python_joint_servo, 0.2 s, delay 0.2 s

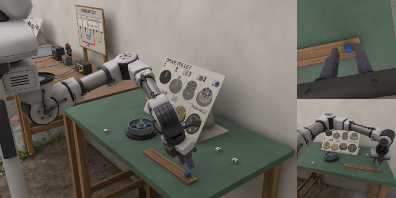R joints -9 104 96 113 -79 -88 67, 638 -316 66, 39 7 -92, 15 -99 -1, 29. Torso joints 627. Base. Camera 104 -1110 676, 42 83 -37, 89 -46 -4
arm.servo_j([-0.165, 1.821, 1.677, 1.976, -1.386, -1.540, 1.176])
arm.gripper.move(0.029)
torso.move(0.627)
base.move(0.000, 0.000, 0.000)

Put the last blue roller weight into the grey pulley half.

arm.servo_j([-0.157, 1.784, 1.719, 1.980, -1.334, -1.518, 1.164])
